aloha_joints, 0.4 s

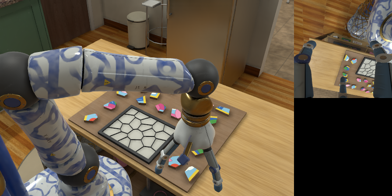R joints 2 -19 -43 118 -16 75 -116, 202 -265 260, 0 -3 -100, 25 97 -3, 142, tips 0 -82 147, 71 41 147, -71 41 147. Torso joints 505. Base. Camera -217 -460 828, 62 48 -62, 61 -80 -2
[0.031, -0.335, -0.758, 2.061, -0.274, 1.314, -2.017, 1.00, 0.000, -0.082, 0.147, 0.071, 0.041, 0.147, -0.071, 0.041, 0.147, 0.505, 0.000, 0.000, 0.000]

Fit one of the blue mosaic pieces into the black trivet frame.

[0.071, -0.275, -0.650, 2.088, -0.241, 1.243, -1.484, 1.00, 0.000, -0.082, 0.147, 0.071, 0.041, 0.147, -0.071, 0.041, 0.147, 0.505, 0.000, 0.000, 0.000]
